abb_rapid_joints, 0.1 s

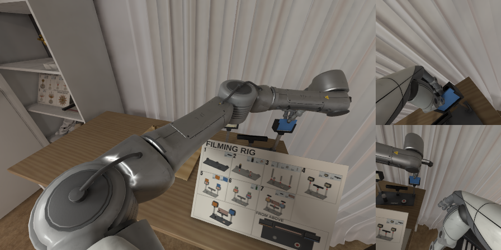R joints 70 57 -33 94 -101 83 -140, 649 -146 320, -10 28 -95, 98 21 -4, 104, tips 9 -10 133, 25 112 135, 7 113 135, -11 113 131. L joints 95 26 -84 52 62 -86 80, 869 160 236, -5 12 -99, -81 -59 -3, 0, tips 17 -43 134, 26 -58 135, 7 -57 135, -11 -47 60. Torso joints 667. Base. Head 46 33. Camera 124 68 586, 58 61 -55, 72 -69 0
T_ROB_R: MoveAbsJ [69.6,57.3,-33.3,93.5,-100.6,82.7,-140.4], vmax, fine, tool0;
T_ROB_R: g_MoveTo 103.7;
T_ROB_R: Set_thumb [8.8,-10.0,133.1];
T_ROB_R: Set_index [24.9,112.3,134.9];
T_ROB_R: Set_middle [6.5,112.7,135.3];
T_ROB_R: Set_ring [-11.4,113.1,131.3];
T_ROB_L: MoveAbsJ [94.6,26.3,-84.4,51.7,62.5,-85.7,79.8], vmax, fine, tool0;
T_ROB_L: g_MoveTo 0.0;
T_ROB_L: Set_thumb [17.3,-43.1,133.9];
T_ROB_L: Set_index [25.9,-57.7,134.6];
T_ROB_L: Set_middle [6.5,-57.0,134.7];
T_ROB_L: Set_ring [-10.9,-47.0,60.0];
Set_torso [666.7];
Set_base [0.0,0.0,0.0];
Set_head [46.4,32.8];

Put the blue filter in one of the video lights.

T_ROB_L: MoveAbsJ [94.2,26.4,-84.4,52.1,62.2,-85.6,80.2], vmax, fine, tool0;
T_ROB_L: g_MoveTo 0.3;
T_ROB_L: Set_thumb [12.3,-58.1,127.9];
T_ROB_L: Set_index [24.2,-50.1,131.9];
T_ROB_L: Set_middle [5.9,-50.4,131.0];
T_ROB_L: Set_ring [-10.9,-47.1,60.0];
